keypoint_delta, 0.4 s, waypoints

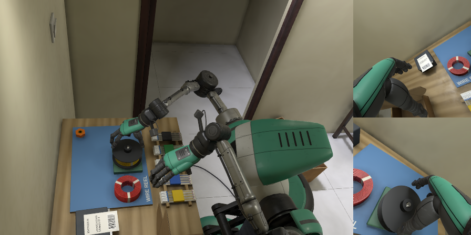R -47 1030 871, 0 100 -2, -100 -1 -7, 96, tips 15 -12 123, 24 106 124, 7 106 126, -10 40 66, -21 39 61. L 107 836 604, 0 100 0, 96 0 28, 96, tips 15 12 123, 21 -106 124, 4 -106 125, -13 -107 122, -28 -104 102. Base. Camera 1154, 10 69 71, 99 -15 0

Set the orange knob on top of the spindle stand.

R485479509473500498527501500t500520501i500483501m500483499r500500500l500500498
